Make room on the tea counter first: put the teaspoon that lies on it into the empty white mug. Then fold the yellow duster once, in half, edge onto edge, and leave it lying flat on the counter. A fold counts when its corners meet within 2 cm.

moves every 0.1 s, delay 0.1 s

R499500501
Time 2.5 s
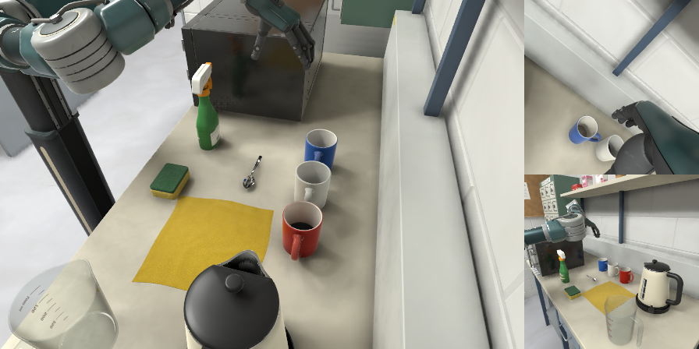C544 R511582427500600500596500473096t515488623i521606624m504606625r487607622l472604602e432555374

Rm500498500
R499499502i498500500m500481499r500489501l500498501
R499499502i496500500m500456485r500458494l502476507
Ri495500500m502446462r502437467l506446496
Rm502460457r503451448l507440468
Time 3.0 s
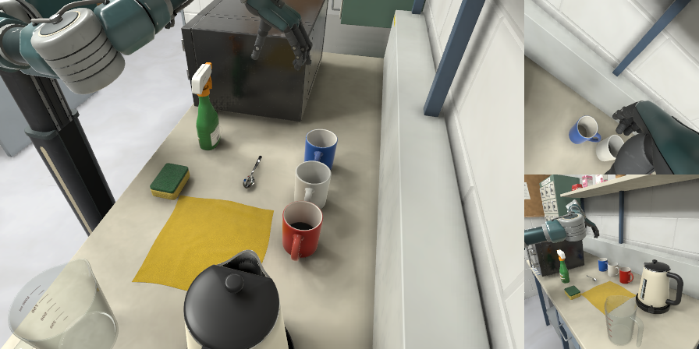C544 R511582427500600500596500473080t515488623i517606624m504560608r488561612l474575609e432555374

Ri498500500m502484470l505463455
Rl501490466
Rm500499494l500500486
Ri500499500m500500496r500501495l500501494
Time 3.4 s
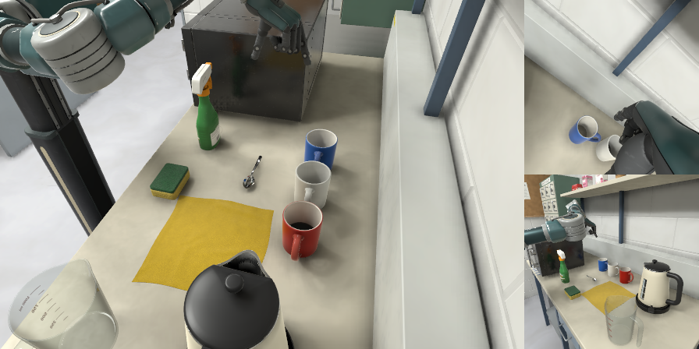C544 R511582427500600500596500473072t515488623i515605624m506544577r490539571l478538563e432555374

R499506500t500506501i500494501
R498517497500499499500t500511501i500489501
R495531493500498499500t500512501i500486498r500500499
R491542491500497499500t500511499i500486492
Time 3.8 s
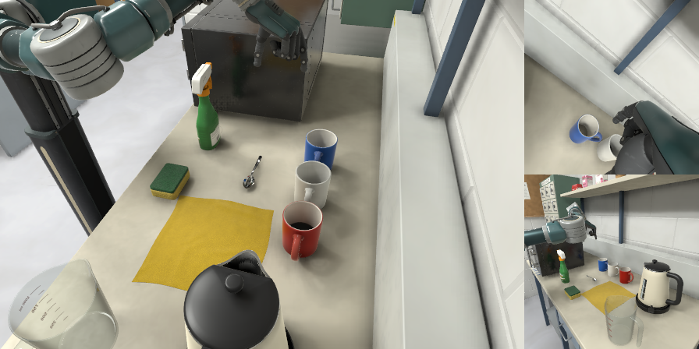C544 R511587426501600500597499474058t515496624i515596625m506544575r490540566l479539560e432557373

R489549491501497499500t500511493i500486484
R487552493502497499500t500513485i500489486
R485553496502497500500t500510484i501490491
R485553498502497500500t501508489i502490497
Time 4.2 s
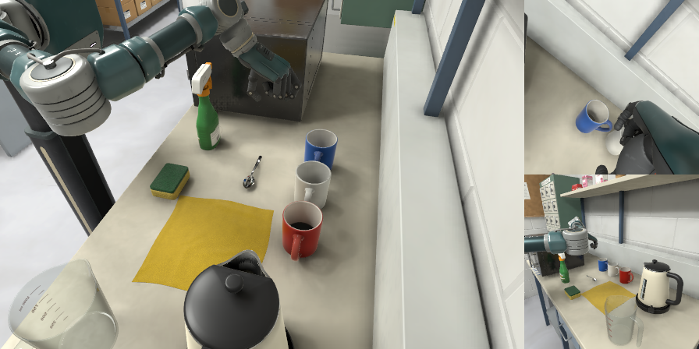C544 R506608422502600502598499478032t516513614i516577609m506544575r490540566l479539560e426567365

R486553499501497500500t501511495i501495499
R486552499501497500500t501510498i500495500
R488548501501497500500t501509500i500496501
R489543502501498501500t499498500i500498500m500500499l500500499
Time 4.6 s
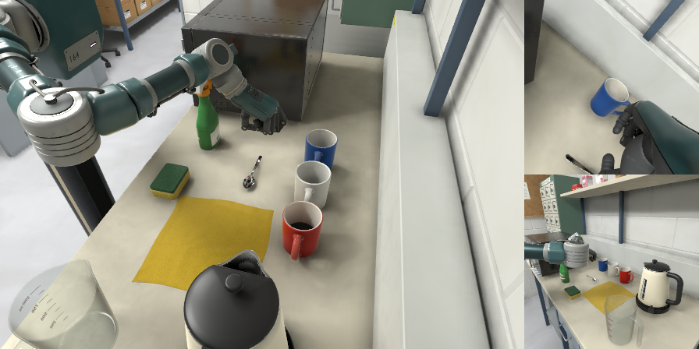C544 R500631421502600504599499483017t517525606i517569607m506544575r490540566l479539560e421579361

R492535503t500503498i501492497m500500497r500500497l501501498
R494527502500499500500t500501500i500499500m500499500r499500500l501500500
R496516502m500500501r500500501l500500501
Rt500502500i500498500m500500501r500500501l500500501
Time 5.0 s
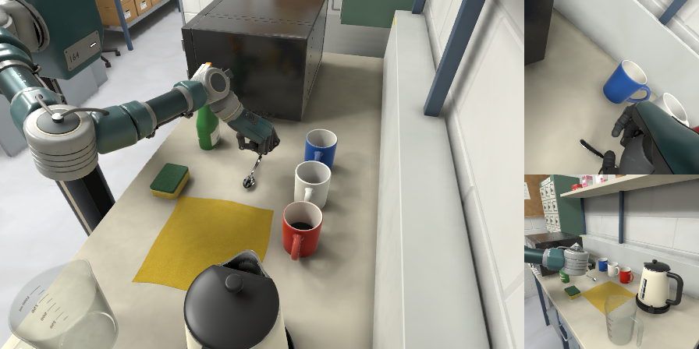C544 R497645422501600505599500485011t517527606i518564607m506543573r490540565l479539559e419587360

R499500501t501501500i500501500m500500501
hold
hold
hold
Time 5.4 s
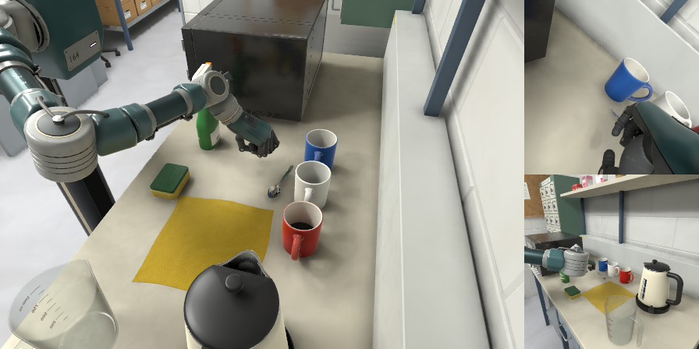C544 R497646422501600505599500485011t518528606i518566608m506543575r490540566l479539559e418588360

hold
R499499502
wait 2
R500499501
R503500499500503500500
R508501496499507499500
R513502494498511499500
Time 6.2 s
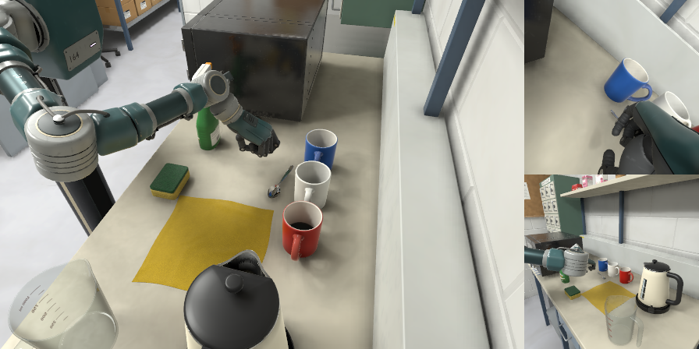C544 R498646421501600505598500482011t518528606i518566608m506543575r490540566l479539559e419588361

R517502492497513499500
R518502491497514498500
R519502490497514498500
R521505489497513499500
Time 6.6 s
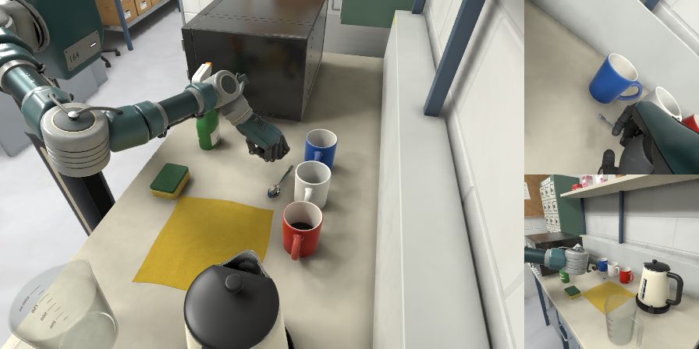C544 R505647418503600501594497466011t518528606i518566608m506543575r490540566l479539559e423589365

R523507489498510499500
R520508491499506499500
R515507493
R507503496
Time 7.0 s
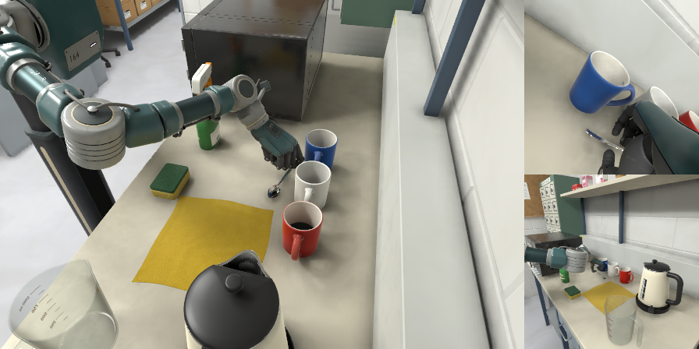C544 R515650412504600498588495452011t518528606i518566608m506543575r490540566l479539559e428590371

hold
R499499501
hold
R499501502
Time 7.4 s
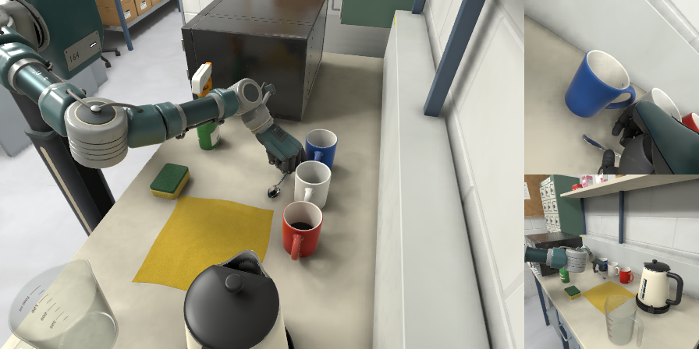C544 R516651411504600498588495452011t518528606i518566608m506543575r490540566l479539559e428590371

R499506502
R498512502
R498512501
R499509501
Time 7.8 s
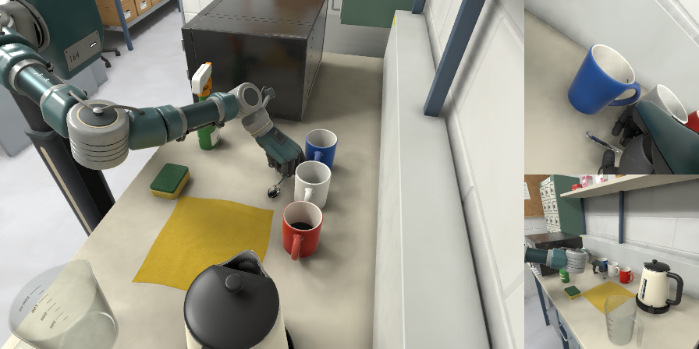C544 R516654411504600498588495452011t518528606i518566608m506543575r490540566l479539559e428591372

R499507501
R499507502
hold
R499501501
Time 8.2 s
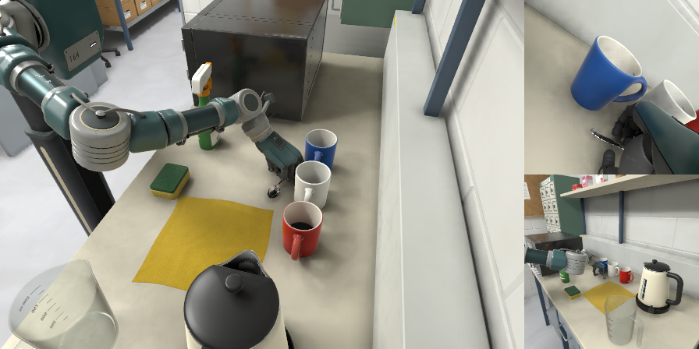C544 R516657411505600498588495452011t517528606i518566608m506543575r490540566l479539559e428593373

R499501501499500500500t500499501
hold
hold
Rt500502501i500497500
Rt500504501i500495500
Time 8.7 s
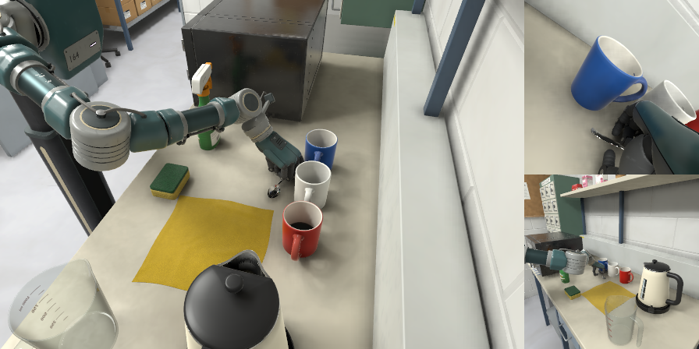C544 R516657411504600497588495452011t517529606i518566608m506543575r490540566l479539559e428593373

hold
Ri501495500
Rt501502500i501495500
Ri501495500
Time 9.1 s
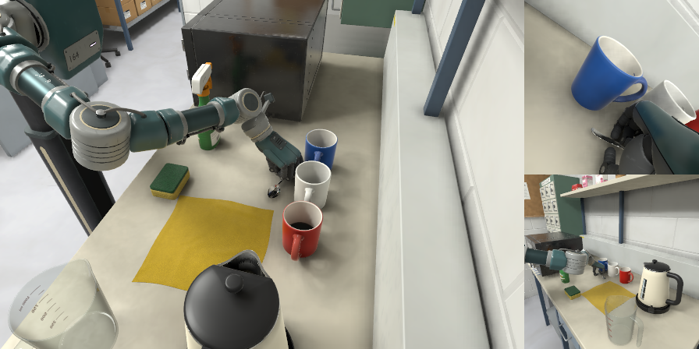C544 R516657411504600497588495452004t517532606i518559608m506543575r490540566l479539559e428593373

Rt500503500i500495500
Ri500495500
Rt500503500i500495500
Rt500501500i500500501
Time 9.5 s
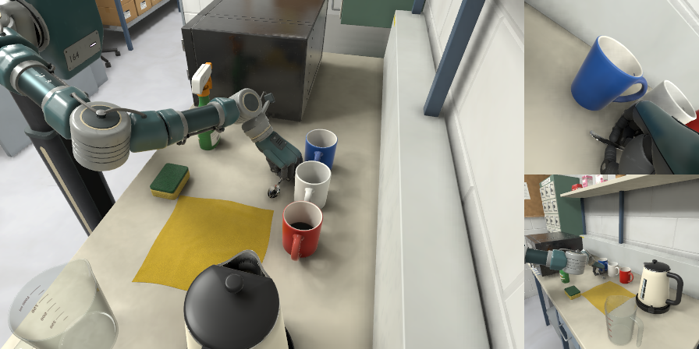C544 R516657411505600497588495452000t517535606i519555608m506543574r490540566l479539559e428593373

Ri500499499m500501499
Rt501502499i501497498m500500497r500500497l500500497
Rm500500497l501500497
Rt501503499i501496499m500500497r500500497
Rt500503499m500500497r500500497l501501498
Rm500500497l500500498
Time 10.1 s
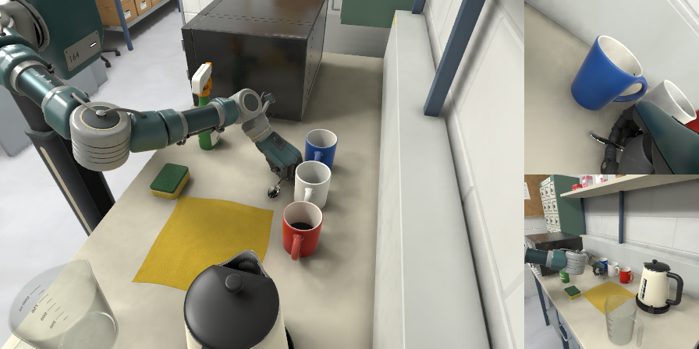C544 R516657411505600497588495452000t518535606i520554607m506543571r490540563l479539557e428593373

Rm500500497r500500497l500500498
R499500501m500500497r500500497l500500498
R499497501
R499493501m500501498r500501498l500501499
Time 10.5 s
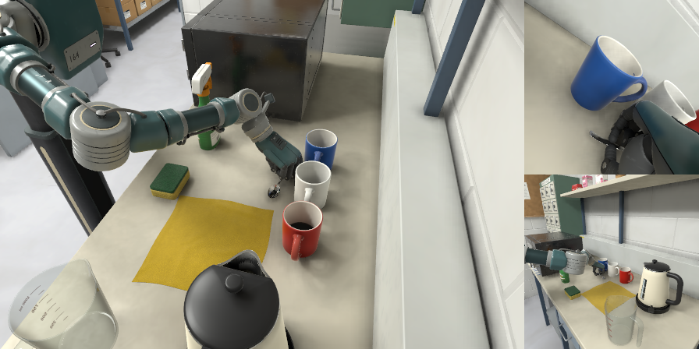C544 R516657411504600497588495452000t518536606i520553608m506543566r490540559l479540553e428593373

R499490501
R499489501t501504499i500496498m500501498r500501499l500501499
R499487501
R499483501r499501499
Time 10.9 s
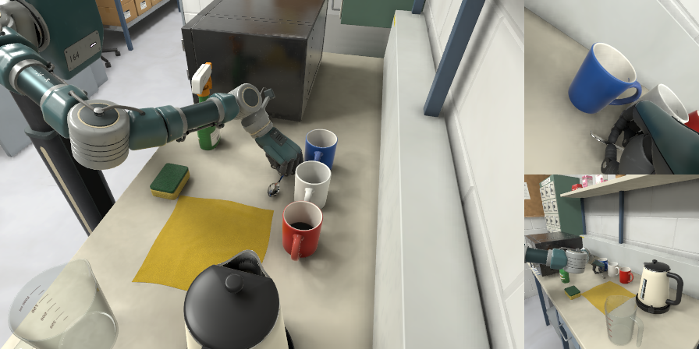C544 R516653411504600497588495452000t518536606i519553608m506545564r490541558l478541552e428591372

R500479501
R499479501
R499486501
hold
